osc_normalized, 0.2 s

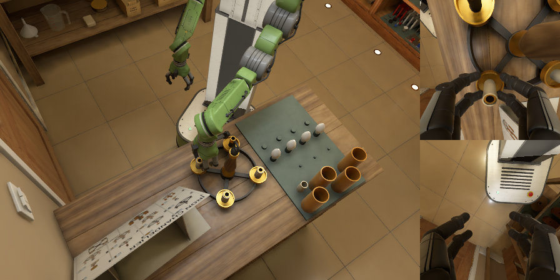R 172 -185 702, 0 0 -100, -8 100 0, 70, tips 18 -43 147, 18 43 147, -18 43 147, -18 -43 147. L 589 156 934, 0 1 -100, 58 82 1, 33, tips 18 24 147, 18 -25 147, -18 -18 144, -18 19 144. Base. Camera 1074 333 2029, -46 -16 -88, -46 88 8

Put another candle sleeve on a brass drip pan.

[0.000, 0.000, 0.000, 0.000, 0.000, 0.000, -0.11, 0.000, 0.000, 0.000, 0.000, 0.000, 0.000, 0.000, 0.000, 0.000, 0.000, 0.000, 0.000, 0.000, 0.000, 0.000, 0.000, 0.000, 0.000, 0.42, 0.000, 0.015, 0.000, 0.000, -0.011, -0.002, 0.000, -0.041, 0.023, 0.000, 0.031, 0.016, 0.000, 0.000, 0.000]
